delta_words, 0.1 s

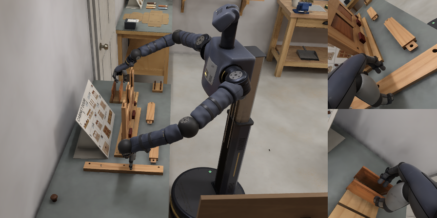R -244 1119 1956, 0 100 -1, -100 0 3, 30, tips 15 24 124, 24 69 125, 6 69 126, -10 40 66, -21 39 60. L -112 1209 1257, 0 100 -1, -3 -1 -100, 59, tips 15 -10 124, 24 -83 125, 7 -84 126, -10 -40 66, -21 -39 60. Base. Camera 1268, 3 56 82, 100 -5 0

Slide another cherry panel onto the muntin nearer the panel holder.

R down 6 away 3 tipaway 1 close 1t500500500i500499500m500500500r500501500l500500499 L right 0 open 1t500500500i500500500m500500500r500500500l500500500 B500500500
